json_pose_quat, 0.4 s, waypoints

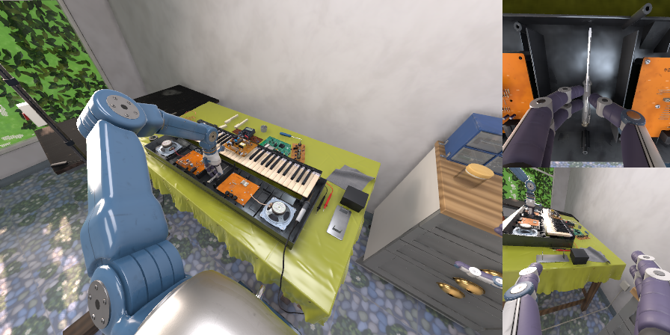R 602 -329 950, 47 87 -16, 85 -40 34, 126, tips 0 -75 146, 12 74 147, -12 74 147. L 492 523 789, 0 0 -100, -3 -100 0, 6, tips 0 12 145, 12 -11 147, -12 -11 147. Camera 143 48 1391, 57 42 -70, 58 -81 -1
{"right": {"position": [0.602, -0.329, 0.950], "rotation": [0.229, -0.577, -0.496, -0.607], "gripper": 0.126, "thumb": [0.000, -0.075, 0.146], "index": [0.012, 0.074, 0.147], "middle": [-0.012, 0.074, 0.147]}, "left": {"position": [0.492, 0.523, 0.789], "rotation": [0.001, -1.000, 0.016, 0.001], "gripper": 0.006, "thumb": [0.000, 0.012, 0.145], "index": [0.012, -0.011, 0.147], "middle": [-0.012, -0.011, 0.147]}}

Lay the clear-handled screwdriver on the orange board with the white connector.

{"right": {"position": [0.602, -0.330, 0.950]}, "left": {"position": [0.492, 0.523, 0.795], "rotation": [-0.001, -1.000, 0.017, -0.001], "gripper": 0.000, "thumb": [0.000, 0.006, 0.143], "index": [0.012, -0.006, 0.145], "middle": [-0.012, -0.006, 0.145]}}
